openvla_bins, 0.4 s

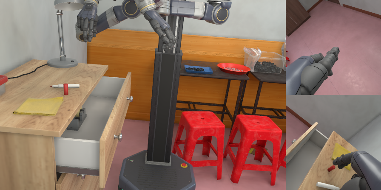R -227 -257 1186, -6 93 36, -7 36 -93, 96, tips 15 -12 123, 23 106 124, 6 106 125, -10 40 66, -21 39 60. L 43 -173 998, -20 94 28, -94 -27 21, 0, tips 63 -97 79, 23 -81 106, 5 -87 113, -13 -82 108, -32 -71 94. Camera 1371, 6 -93 -36

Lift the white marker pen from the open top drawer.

125 136 123 129 125 126 255 128 128 128 128 128 128 128 128 128 128 128 128 128 128 128 126 128 130 134 130 145 0 128 128 128 128 129 127 128 130 126 128 130 127 128 130 126
